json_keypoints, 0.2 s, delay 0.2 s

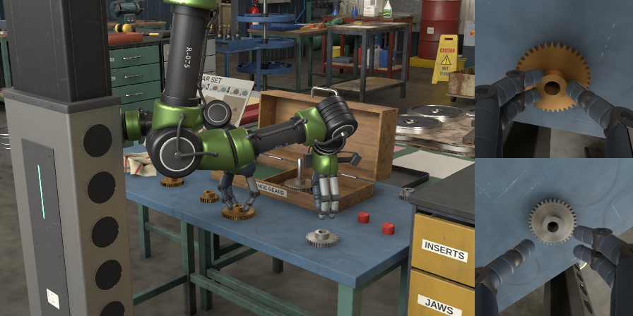R 347 -305 83, -1 -2 -100, -58 -82 2, 41, tips 0 -29 145, 12 29 146, -12 28 147. L 339 -45 28, 0 2 -100, 14 -99 -2, 23, tips 0 21 145, 12 -19 146, -12 -20 146. Base. Camera -733 -1085 600, 69 67 -29, 69 -72 -1
{"right": {"points": [348.4, -302.7, 203.3, 364.8, -280.1, 82.7, 329.7, -329.7, 83.9], "thumb": [0.0, -29.4, 145.4], "index": [11.5, 28.7, 146.2], "middle": [-11.5, 28.4, 146.5]}, "left": {"points": [339.7, -47.2, 148.0, 342.3, -66.2, 27.6, 336.1, -23.7, 28.4], "thumb": [0.0, 20.7, 145.2], "index": [11.5, -19.2, 146.2], "middle": [-11.5, -19.6, 146.4]}, "base": [0.0, 0.0, 0.000]}

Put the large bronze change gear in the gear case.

{"right": {"points": [348.5, -302.6, 203.4, 364.9, -280.0, 82.8, 329.8, -329.6, 84.0], "thumb": [0.0, -29.1, 144.8], "index": [11.5, 29.0, 146.0], "middle": [-11.5, 28.3, 146.7]}, "left": {"points": [343.6, -48.6, 164.8, 344.9, -59.3, 44.5, 341.1, -32.6, 45.2], "thumb": [0.0, 4.5, 139.4], "index": [11.5, -6.8, 142.9], "middle": [-11.5, -6.6, 142.2]}, "base": [-0.2, 0.0, 0.000]}
